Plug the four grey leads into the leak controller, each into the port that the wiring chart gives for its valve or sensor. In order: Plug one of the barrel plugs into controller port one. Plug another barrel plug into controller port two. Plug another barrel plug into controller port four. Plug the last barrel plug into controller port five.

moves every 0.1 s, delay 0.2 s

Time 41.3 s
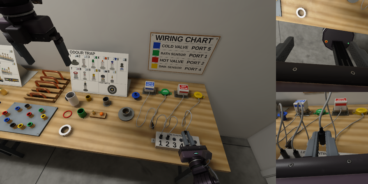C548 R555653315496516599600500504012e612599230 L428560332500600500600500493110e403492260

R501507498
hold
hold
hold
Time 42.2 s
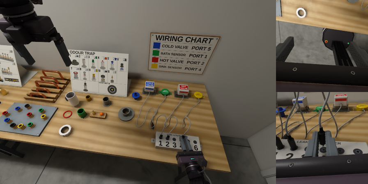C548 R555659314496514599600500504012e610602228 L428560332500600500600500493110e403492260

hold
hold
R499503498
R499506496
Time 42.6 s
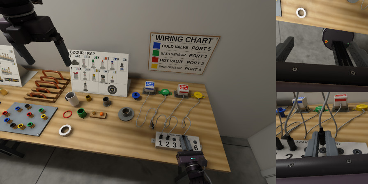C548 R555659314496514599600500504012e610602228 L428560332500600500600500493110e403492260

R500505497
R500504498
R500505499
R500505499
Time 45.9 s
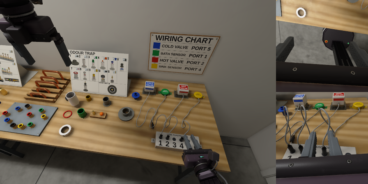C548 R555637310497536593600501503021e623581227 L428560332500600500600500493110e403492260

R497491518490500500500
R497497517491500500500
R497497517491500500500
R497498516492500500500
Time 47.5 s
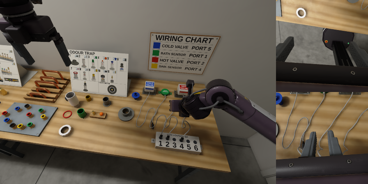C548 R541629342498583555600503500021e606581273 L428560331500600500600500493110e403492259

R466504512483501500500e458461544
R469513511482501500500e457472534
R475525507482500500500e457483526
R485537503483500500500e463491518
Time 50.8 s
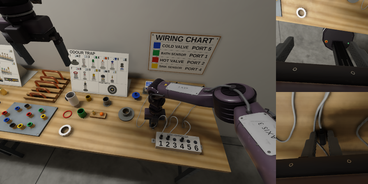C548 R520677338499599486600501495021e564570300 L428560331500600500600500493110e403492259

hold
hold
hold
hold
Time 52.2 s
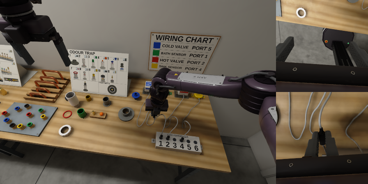C548 R520653346499599516600502496012e579556298 L428560331500600500600500493110e403492259

R503456498518499500500e519476491
R509463494517499500500
R516470489518499500500
R526480484518499500500
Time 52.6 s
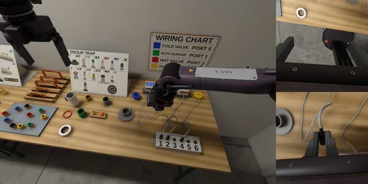C548 R523634345499591542600502498012e590546293 L428560331500600500600500493110e403492259

R535489479518500499500
R540496476518499500500
R539499475517499500500
R531499480513500500500
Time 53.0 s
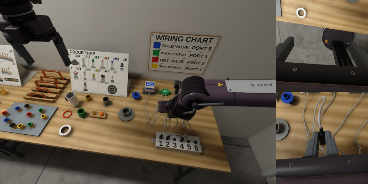C548 R536628337498575566600502500012e608546280 L428560331500600500600500493110e403492259

R520500486509499500500
R514500490507499500500e522509461
R512499491507500500500e518511464
R513499490507499500500e513508469 Le500499503
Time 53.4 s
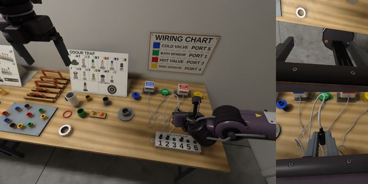C548 R547628330498564577600502501012e621550260 L428560331500600500600500493110e403492260

R514499490508499501500e509508477
R515500491509499501500e504510486
R515501491509500500500e502511493
R515501491509500499500e500513495
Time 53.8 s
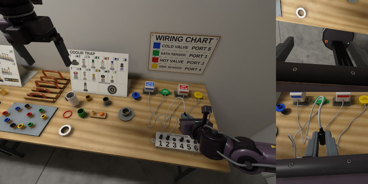C548 R553629325497556583600503502012e626554249 L428560331500600500600500493110e403492260

R515501490509500499500e501513494
R515509488511500500500e497519503
R514519485515500500500e492530516
R512523485515500500500e488536517
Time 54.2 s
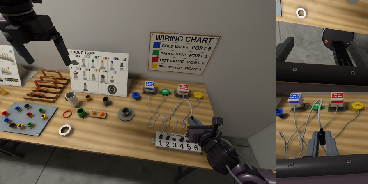C548 R560631321497544590600502502012e626561247 L428560332500600500600500493110e403492260

R506522489512500500500e487536511
R501521492510500500500e489536499
R500522492509500500500e492535485
R501526491508500500500e491535477
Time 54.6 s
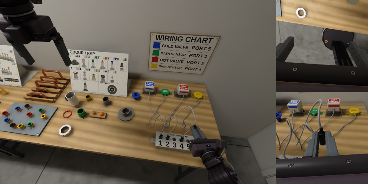C548 R563641316497526596600501503012e621577250 L428560332500600500600500493110e403492260

R500533491508500500500e487538477
R500534492506500500500e485534481
R500528494504500500500e487525487
R500517497e491514494
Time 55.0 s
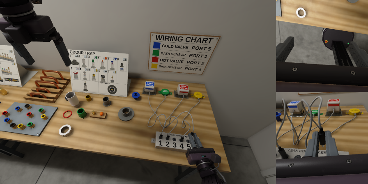C548 R564655313496514599600500504012e616593241 L428560332500600500600500493110e403492260

R500507498
hold
hold
hold
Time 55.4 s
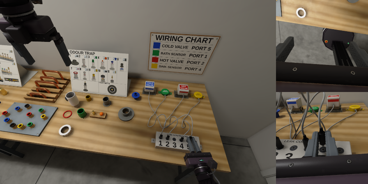C548 R564660312496513599600500504012e613596239 L428560332500600500600500493110e403492260

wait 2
R498500500
hold
R499499500
hold
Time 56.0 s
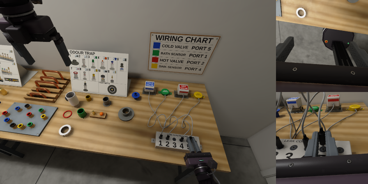C548 R564660313496513599600500504012e613596239 L428560332500600500600500493110e403492260

hold
R501500498
R501501497e500502495
R501502497e499503493
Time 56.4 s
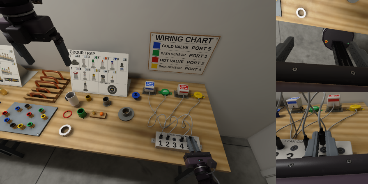C548 R564660313496513599600500504012e613596239 L428560332500600500600500493110e403492260

R500502497e499502494
R500503499e498503496
R500504499e498504496
R499504499e498504496
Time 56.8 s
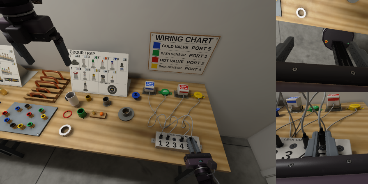C548 R564661312496513599600500504012e613597237 L428560332500600500600500493110e403492260

R500505499e497504496
R500507499499500500500e497503496
R500509499498500500500e498503496
R500511499497500500500e499503496
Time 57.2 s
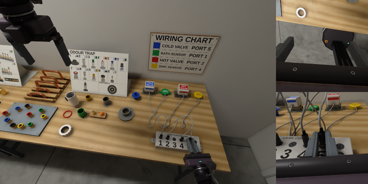C548 R564662312496512599600500504012e612599235 L428560332500600500600500493110e403492261

R500513499496500500500e499503496
R500510499e499501497
hold
hold
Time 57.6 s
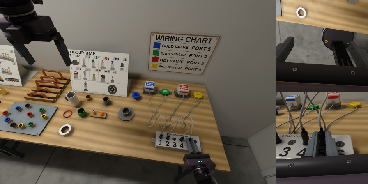C548 R564664313497512599600501503012e612600234 L428560332500600500600500493110e404492261

hold
R500504499497500500500
R500499499499500500500
hold
R500498499
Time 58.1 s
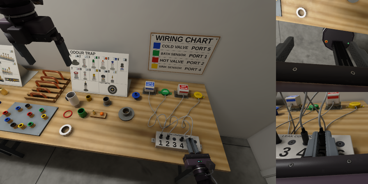C548 R564664313497512599600501503012e612600233 L428560332500600500600500493110e404492261

hold
hold
R500498499501500500510
R500498499501500500509
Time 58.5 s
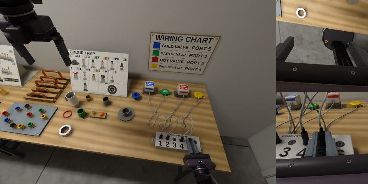C548 R564664312497513599600501503012e612599232 L428560332500600500600500493110e403492260

hold
hold
hold
hold
R500500497e501500496
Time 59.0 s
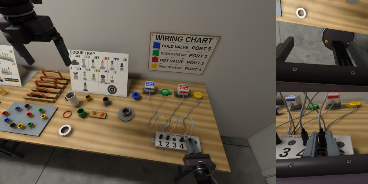C548 R564663312497512599600501503022e612599232 L428560332500600500600500493110e403492260

R500497489e502498489
R500493479e504495483
R501484471e508489477
R501476467e511483473
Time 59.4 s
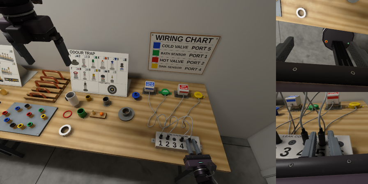C548 R564662309497513599600501503021e613598228 L428560332500600500600500493110e403492260

R501472470e511481475
R501472476e510481480
R501476483e508483485
R500483489e505488489
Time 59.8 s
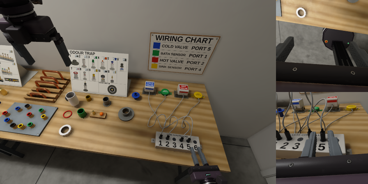C548 R565652296497513599600501503021e617590218 L428560332500600500600500493110e403492260

R500492494
hold
R499499499
hold
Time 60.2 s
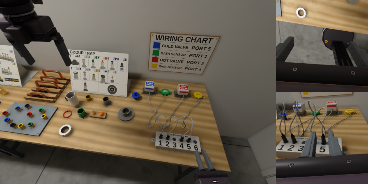C548 R565646292497513599600501503021e619587214 L428560332500600500600500493110e403492260

hold
hold
hold
hold
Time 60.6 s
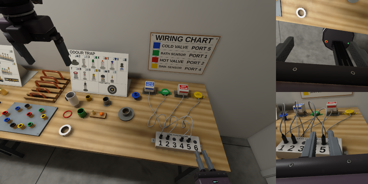C548 R565646292497512599600501503021e619587214 L428560332500600500600500493110e403492260

hold
hold
hold
hold
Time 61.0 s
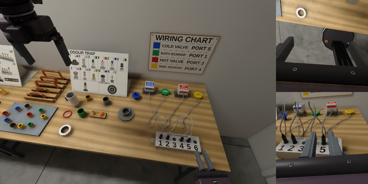C548 R565646292497512599600501503021e618587214 L428560332500600500600500493110e403492260

done
